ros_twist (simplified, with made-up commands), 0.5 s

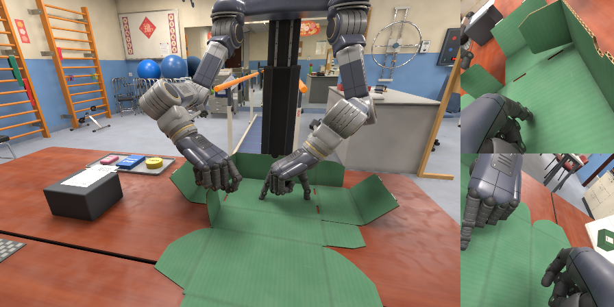R 604 -109 785, 4 9 -100, 33 94 10, 25, tips 17 21 105, 16 78 108, 6 43 74, -10 40 66, -21 39 60. L 500 40 728, 2 1 -100, -19 98 1, 71, tips 16 12 122, 14 -106 124, 6 -44 74, -10 -40 66, -22 -39 60. Base. Camera 1011 25 1052, -90 -23 -38, -24 97 -2

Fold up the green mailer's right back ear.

right_twist: {linear: {x: 0.004, y: 0.111, z: -0.072}, angular: {x: 0.00, y: 0.00, z: 0.00}}
right_gripper: {position: 0.029}
right_thumb: {thumb_x: -0.003, thumb_y: -0.005, thumb_z: 0.003}
right_index: {index_x: 0.000, index_y: 0.000, index_z: 0.000}
right_middle: {middle_x: 0.000, middle_y: 0.000, middle_z: 0.000}
right_ring: {ring_x: 0.000, ring_y: 0.000, ring_z: 0.000}
right_little: {little_x: 0.000, little_y: 0.000, little_z: 0.000}
left_twist: {linear: {x: 0.002, y: 0.001, z: -0.002}, angular: {x: 0.00, y: 0.01, z: 0.00}}
left_gripper: {position: 0.056}
left_thumb: {thumb_x: 0.000, thumb_y: 0.000, thumb_z: 0.000}
left_index: {index_x: 0.002, index_y: 0.001, index_z: 0.001}
left_middle: {middle_x: 0.000, middle_y: 0.000, middle_z: 0.000}
left_ring: {ring_x: 0.000, ring_y: 0.000, ring_z: 0.000}
left_little: {little_x: 0.000, little_y: 0.000, little_z: 0.000}
cmd_vel: {linear: {x: 0.000, y: 0.000}, angular: {z: 0.004}}
